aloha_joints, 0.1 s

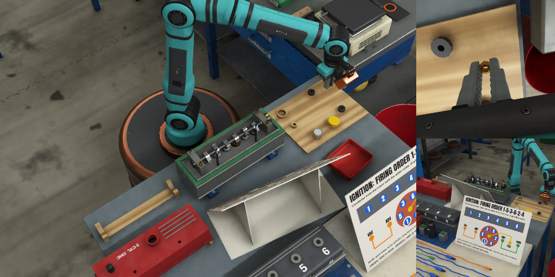R joints -42 1 105 0 74 44, 508 400 52, 0 0 -100, 4 100 0, 12. Camera 1324 -681 1553, -49 31 -81, 61 79 -7
[-0.731, 0.021, 1.825, -0.003, 1.297, 0.773, 0.11]

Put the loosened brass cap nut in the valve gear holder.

[-0.731, 0.027, 1.852, -0.003, 1.264, 0.773, 0.00]
